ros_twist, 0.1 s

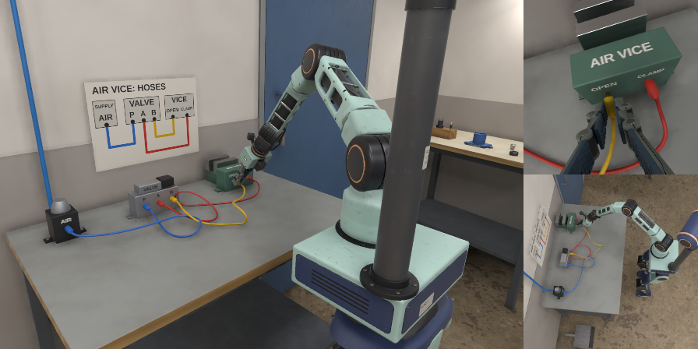R 740 -233 55, 63 -1 -77, -2 -100 0, 15. Base. Camera -303 622 540, 69 -65 -32, -68 -73 1

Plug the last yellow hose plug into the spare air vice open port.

twist: {linear: {x: 0.042, y: -0.001, z: 0.002}, angular: {x: 0.00, y: 0.00, z: 0.00}}
gripper: {position: 0.000}
cmd_vel: {linear: {x: 0.000, y: 0.000}, angular: {z: 0.00}}
